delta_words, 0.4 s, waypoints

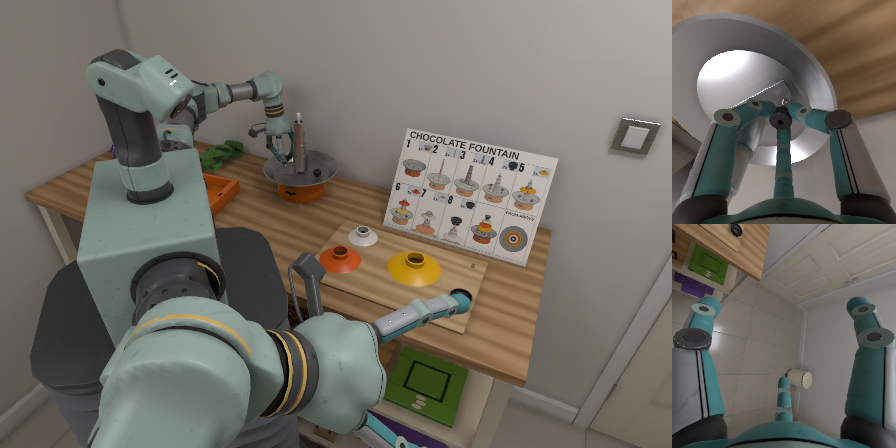R 72 373 270, 69 57 44, 70 -36 -62, 142, tips 0 -82 147, 71 41 147, -71 41 147. L -172 704 1334, 12 99 -6, -90 14 41, 20, tips 0 15 146, 17 -10 146, -17 -10 146. Camera 820, 0 59 81, 100 0 0

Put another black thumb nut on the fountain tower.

R right 0 L right 2 tipaway 0 close 15t500490496i485507493m513506494
